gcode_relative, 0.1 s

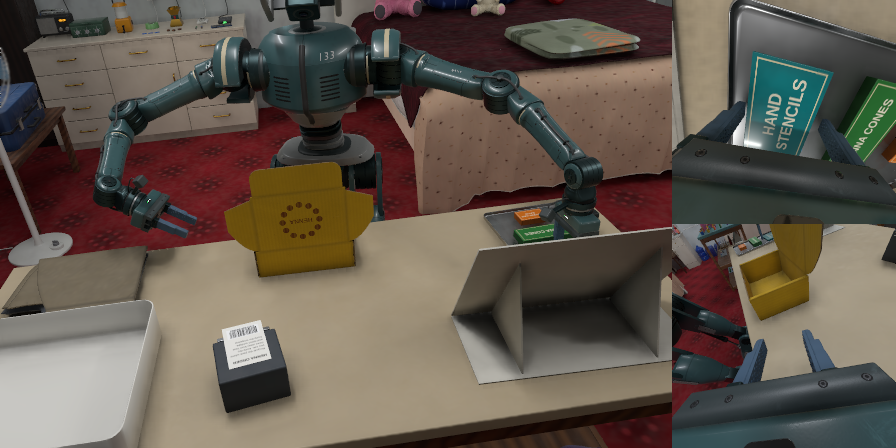R 445 -269 898, 2 88 -47, 100 -2 -1, 50. L 452 640 821, 0 0 -100, -96 -29 0, 103. Base. Camera 1601 301 1593, -85 -15 -51, -12 99 -8

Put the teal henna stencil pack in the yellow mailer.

T2 G91 G1 X0.0 Y-0.6 Z-1.5
